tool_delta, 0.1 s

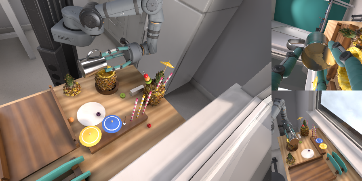R -85 447 525, -80 0 -59, -52 49 70, 70. Base. Camera 638, 12 77 63, 99 -15 0

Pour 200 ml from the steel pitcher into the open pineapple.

R499502507491485501480 B500500500
